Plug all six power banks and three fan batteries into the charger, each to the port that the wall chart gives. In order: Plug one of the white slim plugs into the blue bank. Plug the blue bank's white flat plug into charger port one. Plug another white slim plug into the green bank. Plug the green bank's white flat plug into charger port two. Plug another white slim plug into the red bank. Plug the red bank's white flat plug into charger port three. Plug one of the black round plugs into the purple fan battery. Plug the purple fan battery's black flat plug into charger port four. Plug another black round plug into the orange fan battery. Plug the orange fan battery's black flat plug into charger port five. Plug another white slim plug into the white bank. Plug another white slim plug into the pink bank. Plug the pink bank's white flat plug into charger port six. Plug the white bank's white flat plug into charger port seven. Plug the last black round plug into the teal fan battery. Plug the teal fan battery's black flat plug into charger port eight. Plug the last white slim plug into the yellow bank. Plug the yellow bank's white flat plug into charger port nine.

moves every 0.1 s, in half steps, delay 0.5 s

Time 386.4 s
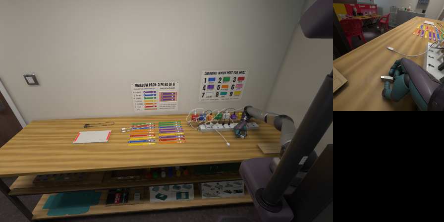C532 R652708484515587452404500470010t517529607i517565608m506544574r490540566l479539560e677637436

Rt500502500i501494499
Rt501501499i501497498r500500499
Rt500505497i501494496m500500498r500500497l500500498
Rt501508496i501493495m500500497
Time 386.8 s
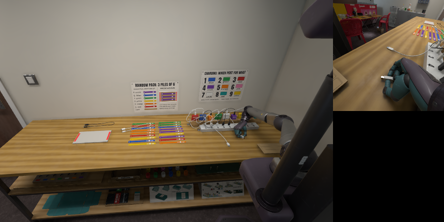C532 R652708484515587452404500470003t517533607i519558608m506544574r490540566l479539560e677637436

Rm500500497r500500497l500500497
R500498498m500500497r500500497
Rm500500497r500500497l501500498
R501496490500506502500m500500497r500500497l501501498
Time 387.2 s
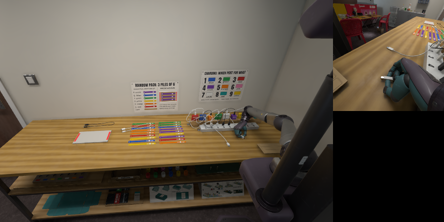C532 R652708484515587452404500470000t517534607i519554609m506544574r490540566l479539560e677637436

R502496476498512504500
R504494457499524510500m500500497r500500497l500500498
R505494439497534516500
R506494425498542520500m500500497r500501498l500500498
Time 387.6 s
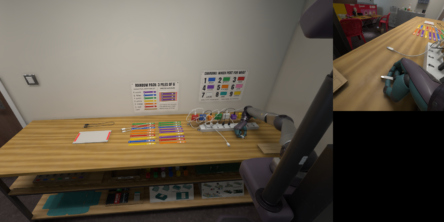C532 R652708484515587452404500470000t518534606i519554608m507544571r490540562l479539556e677637436

R505492419498546522500
R503492415498548522500m500501497r499501499l500501499
R503492415500548524500
R503494413502548524500r499501499l500501499
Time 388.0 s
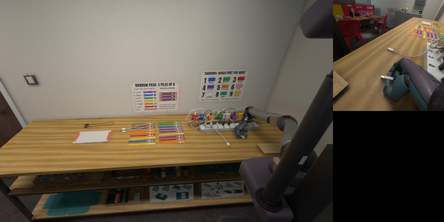C532 R652707481510587451403498476000t518534606i519554608m507544567r491540559l479540554e683637433

R503494413504548524500
R503492419504542522500
R500494432503536518500r500501499l500501499e546532372
R500494452503526514500e528524405
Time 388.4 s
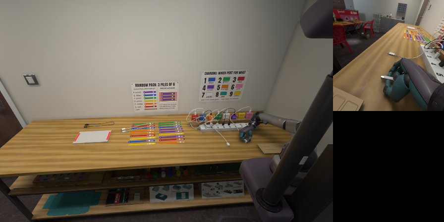C532 R653707469489586450401487499000t518534606i519554608m507544564r490541558l479540552e702638417

Re514516447
hold
hold
hold
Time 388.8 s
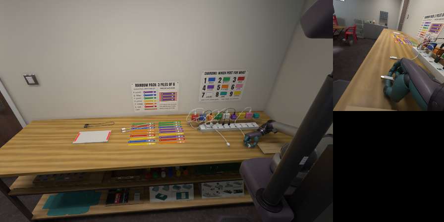C532 R652706456467584457406475523000t518534606i519554608m507545563r490542557l478541551e715642394

Rr500501500
Rt500505498i501495497m500500501r500500501l500499501
Rt500499500i500503499m500499505r500498503
Rt500493501i499511499m500498508r500498506l501497505
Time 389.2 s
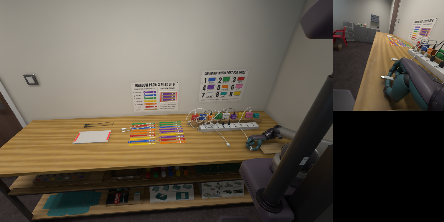C532 R652705451457582463411469533000t518534606i519554608m507545563r490542556l478542551e719645383

Rt499492500i498513500m500499506l501498508
Rt499493500i498511500m499500506
Ri499505500m499500505r500500502
Rt500499500r500500502
Rr500500502
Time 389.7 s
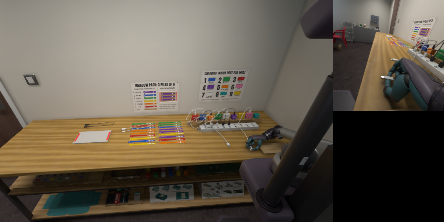C532 R652705451457582463411469533000t518534606i519555608m507545564r490542557l478541551e719645383

R500500496r500500502
R504500496r500500502
R506490500500500496500
R506476505498500494500
